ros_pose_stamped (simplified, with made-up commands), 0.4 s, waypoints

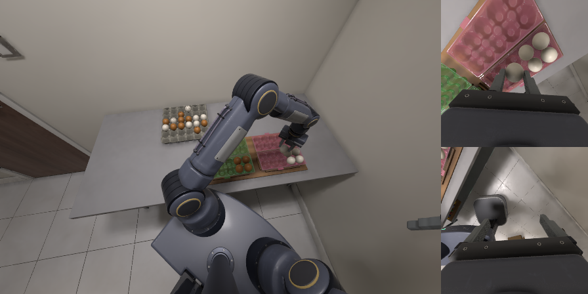R 326 -398 1156, 0 0 -100, 0 -100 0, 110. L 548 -5 923, 1 -1 -100, -2 -100 1, 39. Base. Head 35 58. Camera 29 38 1567, 43 30 -85, 57 -82 0
right_pose: {position: {x: 0.3259, y: -0.3979, z: 1.1556}, orientation: {x: -1.000, y: 0.000, z: 0.001, w: 0.001}}
right_gripper: {position: 0.1100}
left_pose: {position: {x: 0.5478, y: -0.0052, z: 0.9232}, orientation: {x: 1.000, y: -0.010, z: 0.003, w: 0.005}}
left_gripper: {position: 0.0390}
base: {forward: 0.0000, left: 0.0000, turn_left: 0.000}
head: {pan: 0.611, tilt: 1.013}

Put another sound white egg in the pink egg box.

right_pose: {position: {x: 0.3260, y: -0.3981, z: 1.1554}, orientation: {x: -1.000, y: 0.000, z: 0.000, w: 0.001}}
left_pose: {position: {x: 0.5481, y: -0.0047, z: 0.9154}, orientation: {x: 1.000, y: -0.015, z: 0.000, w: 0.001}}
left_gripper: {position: 0.0375}
head: {pan: 0.610, tilt: 1.013}
